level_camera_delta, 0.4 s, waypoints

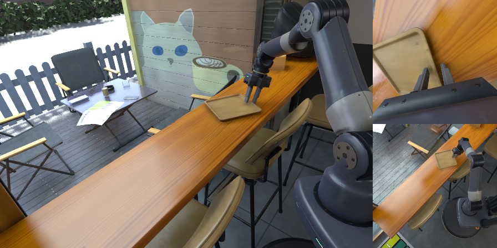R 259 488 949, -27 96 -9, 92 29 28, 32. Camera 509, -4 53 85, 100 8 0

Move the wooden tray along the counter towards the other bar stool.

R499501500500500500500
